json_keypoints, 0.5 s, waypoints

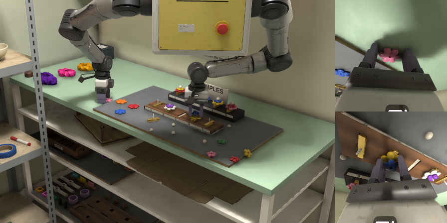R 255 -16 66, 0 0 -100, 8 100 0, 32. L 512 406 16, 0 0 -100, 99 -10 0, 62. Base. Camera -1465 89 836, 91 1 -41, 1 -100 1
{"right": {"points": [254.9, -15.5, 185.8, 252.6, -42.0, 65.9, 256.7, 10.3, 65.7]}, "left": {"points": [512.3, 405.3, 135.7, 552.6, 401.4, 15.6, 471.4, 409.7, 15.8]}, "base": [0.0, 0.0, 0.000]}

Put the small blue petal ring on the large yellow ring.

{"right": {"points": [255.0, -15.8, 182.4, 252.3, -48.2, 62.5, 257.3, 16.1, 62.4]}, "left": {"points": [512.1, 405.4, 132.7, 547.5, 402.1, 12.6, 476.2, 409.3, 12.8]}, "base": [0.0, -0.1, 0.000]}
